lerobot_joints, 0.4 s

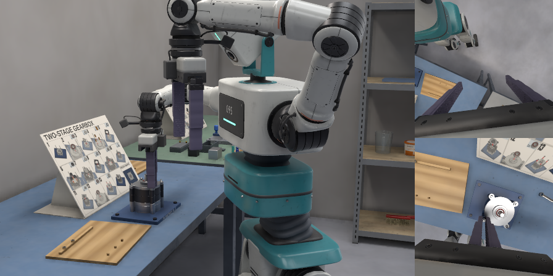R joints 95 78 -95 137 -89 89 85, 305 -294 962, 0 0 -100, -44 -90 0, 9. L joints -6 135 35 107 -40 95 -143, 337 284 1225, 0 0 -100, 0 100 0, 128. Torso joints 394. Base. Camera 610 1371 1450, -28 -94 -20, -96 28 0
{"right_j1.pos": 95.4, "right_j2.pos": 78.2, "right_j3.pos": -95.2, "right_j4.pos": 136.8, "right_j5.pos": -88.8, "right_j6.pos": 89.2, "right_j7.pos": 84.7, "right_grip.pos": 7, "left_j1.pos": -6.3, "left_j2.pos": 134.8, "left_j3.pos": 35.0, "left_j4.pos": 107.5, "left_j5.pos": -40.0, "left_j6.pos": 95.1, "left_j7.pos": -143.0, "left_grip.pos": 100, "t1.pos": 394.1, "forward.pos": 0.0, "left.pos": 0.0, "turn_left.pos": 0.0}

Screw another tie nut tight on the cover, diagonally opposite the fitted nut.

{"right_j1.pos": 94.7, "right_j2.pos": 78.3, "right_j3.pos": -94.5, "right_j4.pos": 136.9, "right_j5.pos": -89.4, "right_j6.pos": 89.1, "right_j7.pos": 115.1, "right_grip.pos": 0, "left_j1.pos": -6.4, "left_j2.pos": 134.8, "left_j3.pos": 35.0, "left_j4.pos": 107.6, "left_j5.pos": -40.1, "left_j6.pos": 95.0, "left_j7.pos": -143.0, "left_grip.pos": 100, "t1.pos": 394.5, "forward.pos": 0.0, "left.pos": 0.0, "turn_left.pos": 0.0}
